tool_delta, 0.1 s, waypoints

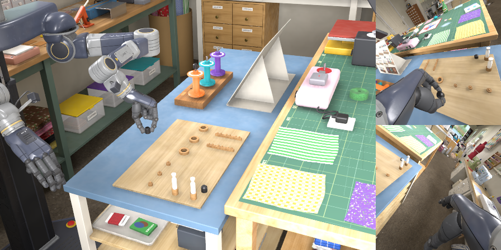R -403 636 918, 0 100 0, 85 0 -53, 96, tips 15 -12 123, 21 106 124, 4 106 125, -13 107 122, -28 104 102. L -164 681 1224, 4 98 -17, -98 0 -22, 6, tips 15 -31 124, 16 -59 125, 6 -45 63, -10 -42 56, -22 -41 51. Base. Camera 808, -2 48 88, 100 5 0

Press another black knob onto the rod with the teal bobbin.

R500500499500500500500 L462468471501500500494t501485495i502513495m500500500r500500500l501501501 B500499499
